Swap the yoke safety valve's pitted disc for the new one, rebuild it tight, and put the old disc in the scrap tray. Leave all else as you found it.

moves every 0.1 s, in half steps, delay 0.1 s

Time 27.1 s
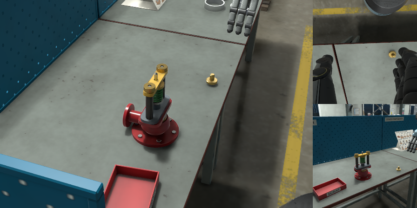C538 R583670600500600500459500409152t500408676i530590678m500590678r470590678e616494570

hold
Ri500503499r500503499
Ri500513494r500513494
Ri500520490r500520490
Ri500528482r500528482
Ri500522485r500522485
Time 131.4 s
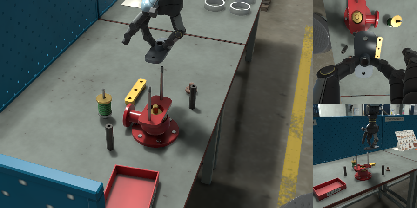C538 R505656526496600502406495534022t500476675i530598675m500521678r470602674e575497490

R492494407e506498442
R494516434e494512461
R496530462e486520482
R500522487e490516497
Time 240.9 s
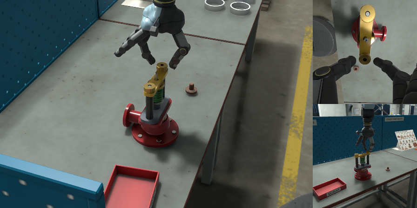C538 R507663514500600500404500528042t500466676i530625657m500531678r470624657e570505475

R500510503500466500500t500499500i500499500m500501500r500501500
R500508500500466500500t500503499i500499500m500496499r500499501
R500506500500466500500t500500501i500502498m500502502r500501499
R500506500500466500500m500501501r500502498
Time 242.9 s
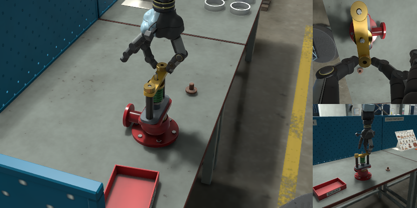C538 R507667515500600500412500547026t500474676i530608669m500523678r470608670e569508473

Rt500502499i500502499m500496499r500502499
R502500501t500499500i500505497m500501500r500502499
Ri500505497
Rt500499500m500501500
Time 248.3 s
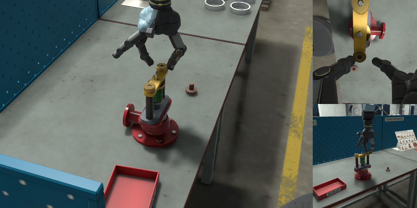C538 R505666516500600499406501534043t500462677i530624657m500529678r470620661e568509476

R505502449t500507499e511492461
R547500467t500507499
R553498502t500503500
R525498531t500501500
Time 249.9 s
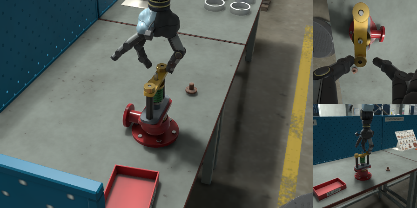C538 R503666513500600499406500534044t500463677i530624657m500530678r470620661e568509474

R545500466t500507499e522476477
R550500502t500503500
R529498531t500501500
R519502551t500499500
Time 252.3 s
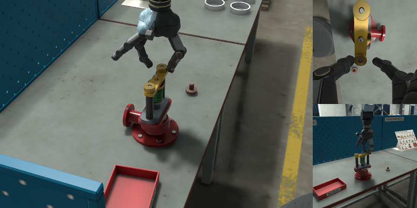C538 R503667512500600500406500534043t500463677i530624657m500529678r470620661e568510474

R545500466t500507498
R553496502t500504499
R531496533t500501500
R519504551t500499501r500505496e497496528
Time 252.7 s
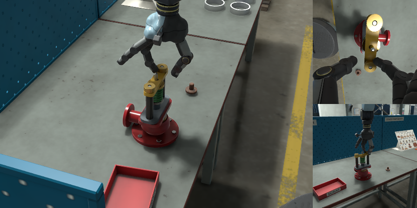C538 R510666510499600500406499533042t500469675i530624657m500535679r470620661e570505474

R522504561m500494499
R495500554t500499500m500491499
R455498537m500491499r500504496
R450502500m500498500
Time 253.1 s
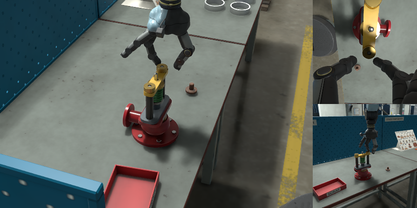C538 R508667521500600499406500534037t500468676i530624657m500529678r470623659e568507479

R474502471m500501500
R506498462r500504497
R515500463500494503500
R511502478502462501500t500503500r500503497
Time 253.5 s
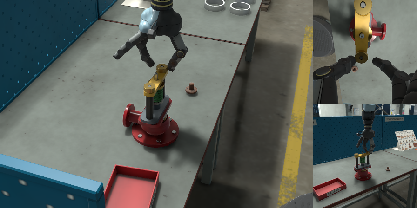C538 R506667515500600500405500532039t500467676i530624657m500529678r470624658e568508476

R506502495500430500500t500502500m500498500r500501499e504486528
R503500502500426500500t500505500m500495500e502490534
R502502501500444500500t500505500
R501500498500470500500t500505500m500495500
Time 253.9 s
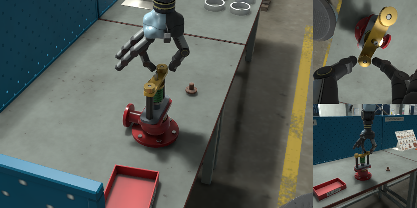C538 R507668515499600500401499487032t500471676i530624657m500526678r470625656e569505482

Rt500505500m500495500
R500498500500498500500t500501500m500498500
R500500500t500511496i500497503m500482493r500496504
Rt500521492i500493506m500467485r500493506
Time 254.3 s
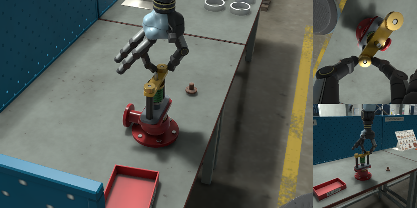C538 R507667514499600500402500482028t500473676i530624657m500524678r470625657e569505483

Rt500529487i500493506m500457477r500493506
R502498501500506500500i500492506m500459478r500492506
R502498501500526500500t500528488i500492506m500458478r500492506
R500498500500546500500i500492506r500492506
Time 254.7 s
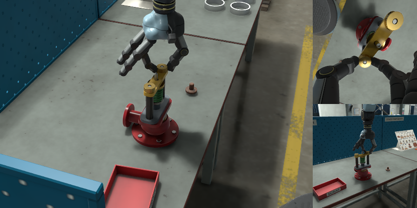C538 R507668514499600500401499488025t500475675i530615665m500523677r470615665e569505482

R500498500498558499500i500492505r500492505
R500498503498562499500i500492505r500492505
R500498503500562500500i500492505r500492505
R502498501500562500500i500492505r500492505e498514459
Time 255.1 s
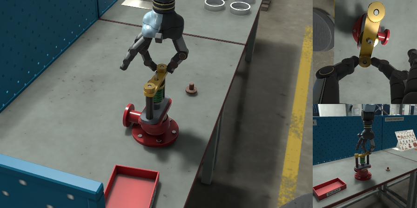C538 R507668515500600500405500530025t500475675i530606671m500523677r470606671e568507477

R500498500500562500500i500493504r500492504
R500498497500562500500
R498498499500562500500
R500498500500556500500t500528488i500498501r500496501
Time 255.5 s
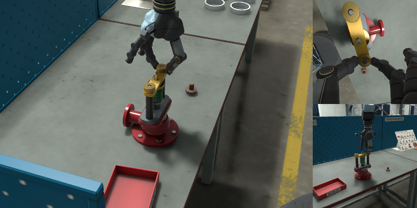C538 R507668515500600500426500567024t500475675i530599675m500522677r470598675e568510470

R500498500500536500500
R500498500500516500500
hold
R502500501500500500500
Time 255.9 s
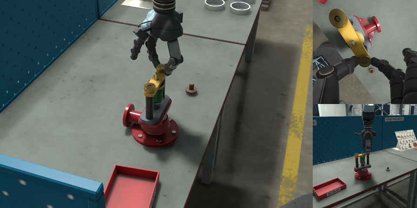C538 R507668515499600500437500578024t500475675i530598675m500522677r470594676e568511468

hold
hold
hold
hold
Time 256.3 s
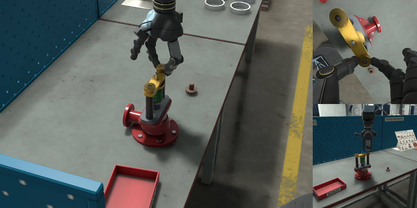C538 R507668515499600500436500577024t500475675i530598675m500522677r470594676e568511468

Rt500519493i500499500m500471488
R500502500t500504499i500499500m500493498
Rt500499500i500501500m500500501
R500500500i500501500m500501500
Rt500499500
R500494500m500500499
R500478500t500497500i500501499m500503500r500502499
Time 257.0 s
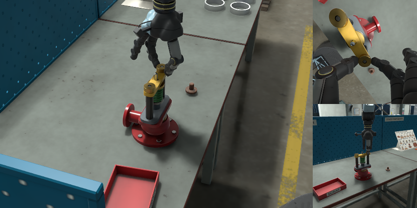C538 R507668515500600500437500577029t500472676i530598675m500525678r470594676e568511468

R502460504500500500500t500494500i500512493m500506500r500513494
R509454512500496500500t500493500i500516491m500506500r500520489
R518464526500490500500t500502500i500524483m500498500r500527482
R533494549502480501500t500503500m500495499r500519486
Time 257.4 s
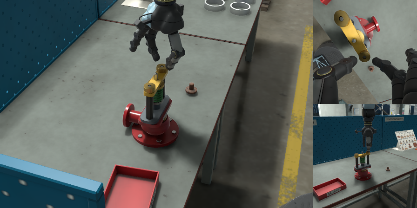C538 R508660516499600500435500576040t500467676i530610669m500530678r470609669e572505469

R548524570502474501500t500513497i500506495m500481495r500507495e495490561
R555548580502472501500t500501500i500505496m500499500r500505496e486502577
R555558580502472501500t500502500m500501501e481510586
R553566574502472501500t500506499i500500499m500494499r500500501
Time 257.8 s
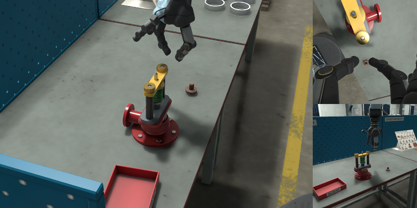C538 R518666530498600501423498563023t500474675i530623659m500520676r470623658e570504484

R551568572502472501500t500500501i500501499m500502501r500501499
R550572570502474501500
R547578567502474501500
R542582561502476501500r500504496
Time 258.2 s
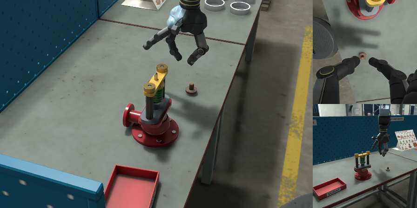C538 R528680545497600501412497547024t500475675i530625657m500522678r470622660e566510505

R537584555500480503500
R525572536500488503500
R515554521502494501500
R505530506500496500500
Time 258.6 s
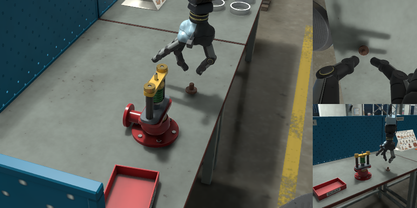C538 R535696554496600501407496535027t500474676i530625657m500524678r470622660e564519523

hold
hold
hold
R500522500
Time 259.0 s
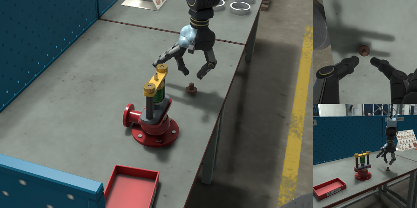C538 R535699555496600501406496534027t500474676i530625657m500524678r470622660e564520525

R499544502e487536515
R500554503e484544518
R499544502502500501500t500502500m500499500r500503497e489536519
R501528498t500505500m500496500e494524515
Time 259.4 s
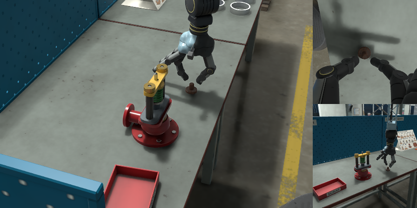C538 R535707555496600501406496534027t500474676i530625657m500524678r470622659e561528528

R500514500
R499504502t500505500m500495500
Rt500505500m500495500
Rt500505500
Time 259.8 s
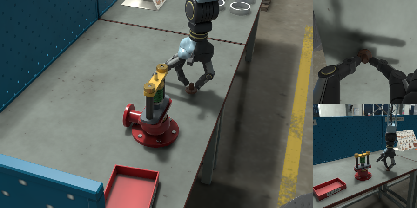C538 R535710555496600502406496534017t500479676i530625657m500519678r470621660e561530529

Rt500505500m500495500
Rt500503499i500499501m500495498r500503497
Rt500508496i500494505m500485494r500500499
Rt500514493i500493506m500476489r500496503
Rt500516493i500493506m500475489r500494505
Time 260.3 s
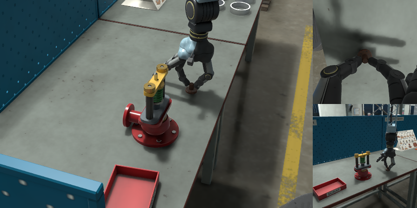C538 R535710555496600502406496534012t500482676i530622659m500517678r470619662e561530529

R500494500t500516493i500492506m500475488r500494504
R500476500i500492506m500475489r500496503
R500452497i500492506r500496503
R498422493i500492505r500494504
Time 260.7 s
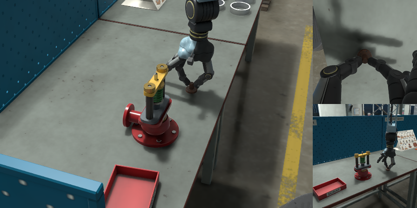C538 R535707555496600502406495534011t500482675i530613666m500516678r470611668e562526527

R496400485i500492505r500497502
R491390476i500493504
R489392467i500492504r500499500e530422415
R484398458e529430407
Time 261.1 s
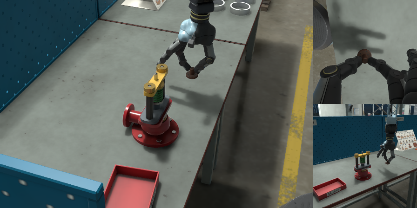C538 R533687552495600502406495534010t500482675i530604672m500516678r470607671e568509514

R479402447i500494503r500498501e530438405
R476410435i500494503r500495503e531446404
R472418427500500500500e531454404
R466430418
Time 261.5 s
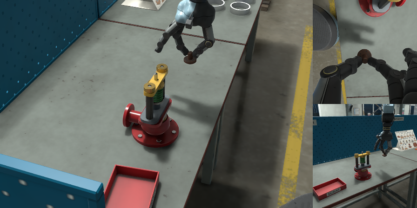C538 R529668540495600502406495534010t500482675i530597676m500516678r470604673e575497496

R464438411
R463452405
R463460403
R460470399e518498419
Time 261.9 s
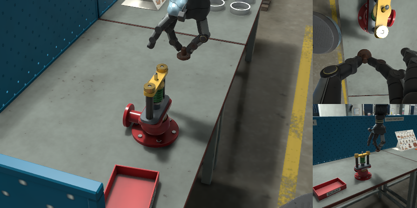C538 R522656522495600502406495534010t500482675i530595676m500516678r470601674e580492478

R459476397e514504421
R458488395e510510426
R457496396499500502500e507516430
R460504396e504522434
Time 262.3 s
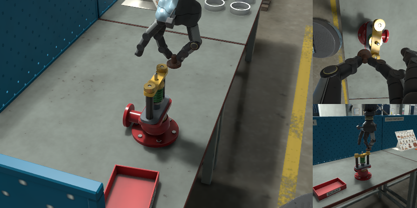C538 R513652501495600502406495534010t500482675i530595676m500516678r470601674e582494462

R460508396
R460516396
R460524399500500503500
R459532400
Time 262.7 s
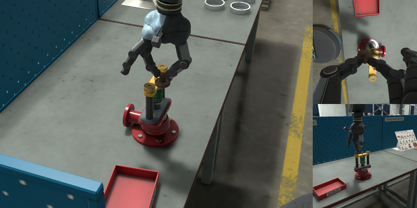C538 R505655479495600502406495535010t500482675i530595676m500516678r470601674e582501450

R461536401e490552440
R463544405
R463550408
R465558412
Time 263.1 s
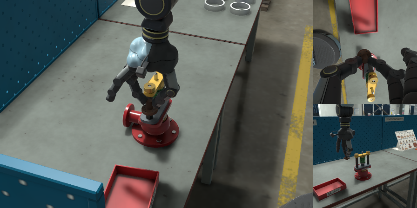C538 R497663459495600503406494535010t500482675i530595676m500516678r470601674e579513438

R466564415
R469572420
R472578427e483582460
R476586438
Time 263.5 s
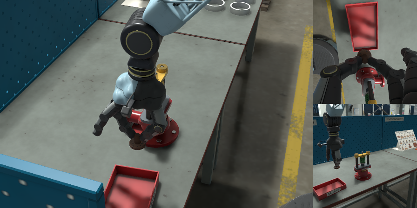C538 R490677442495600503406494535010t500482675i530595676m500516678r470601674e575529429

R479594447500498503500
R483600460
R487600470
R492584484
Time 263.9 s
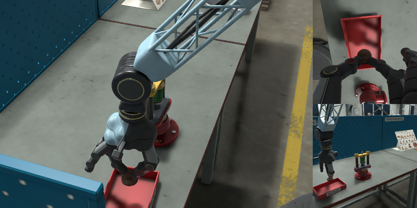C538 R486697431494600503406494534010t500482675i530595676m500516678r470601674e571548425

R496562495
R499536502e493530500
R500518503
hold
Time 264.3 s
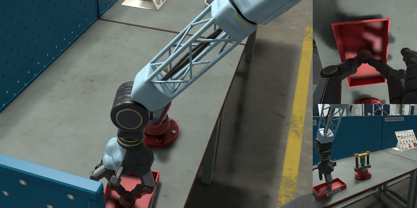C538 R485709430494600503406493534010t500482675i530595676m500516678r470601674e569556424

hold
hold
R502500501
R500502500
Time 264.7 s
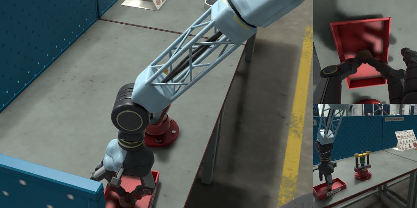C538 R485709430493600503406493534010t500482675i530595676m500516678r470601674e569556424

R500504500
R502498501
R502498501
hold
hold
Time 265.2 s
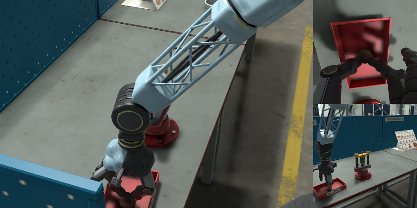C538 R485709430493600503406493534010t500482675i530595676m500516678r470601674e569555424

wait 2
R500500500t500508497m500487495
R500502500t500500499m500499500
Rt500499500m500501500
hold
R502498501t500499500m500501500
R502494501
R500476500t500495500i500502499m500505500r500502499
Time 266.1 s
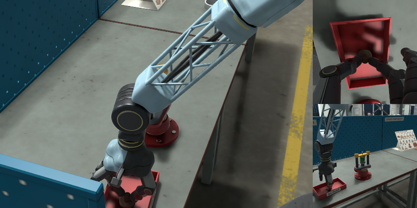C538 R485709430493600503406493534015t500480675i530595676m500519678r470601674e569555424

R500454500t500494500i500516492m500505499r500512492
R500426500t500496501i500522487m500504500r500517488
R502406501i500520487m500501500r500517488
R500394500t500496500i500512491m500503500r500513490
